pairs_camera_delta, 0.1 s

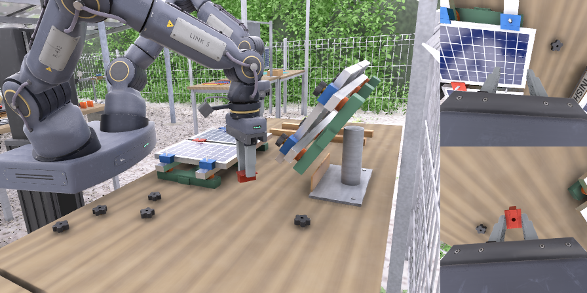R 59 50 731, 5 96 29, -36 -25 90, 29. L 106 -96 1083, 5 96 28, 87 10 -49, 50. Base. Camera 362, -5 -96 -29

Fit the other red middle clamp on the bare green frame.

R: position x=-2 y=-33 z=+52 rotation rx=+0.5 ry=+9.1 rz=+2.8 grip=-29 | L: position x=+56 y=-5 z=-10 rotation rx=+0.0 ry=+0.0 rz=-0.5 | base forward=+0 left=+0 turn_left=+0.0
